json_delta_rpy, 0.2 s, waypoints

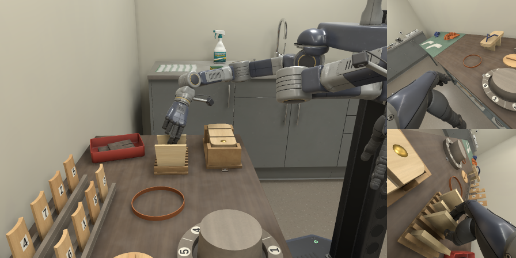R 638 -211 71, 38 -11 -92, 27 96 0, 19, tips 15 30 125, 23 64 126, 6 64 125, -10 40 67, -21 39 59. L 404 435 250, 22 -14 -97, -57 -82 -1, 96, tips 15 12 123, 21 -106 124, 4 -106 125, -13 -107 122, -28 -104 102. Base. Camera 866 823 525, -27 -89 -36, -96 29 0

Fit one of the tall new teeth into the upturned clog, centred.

{"right": {"position": {"x": 0.3, "y": 0.0, "z": -4.2}, "thumb": {"thumb_x": -0.1, "thumb_y": -0.1, "thumb_z": 0.0}, "index": {"index_x": 0.0, "index_y": -0.1, "index_z": 0.0}, "middle": {"middle_x": 0.0, "middle_y": 0.4, "middle_z": 0.0}, "ring": {"ring_x": 0.0, "ring_y": 0.1, "ring_z": 0.1}, "little": {"little_x": 0.3, "little_y": 0.0, "little_z": -0.2}}, "left": {"position": {"x": 0.0, "y": 0.2, "z": 0.0}, "rotation": {"roll": 0.1, "pitch": 0.0, "yaw": 0.0}}}
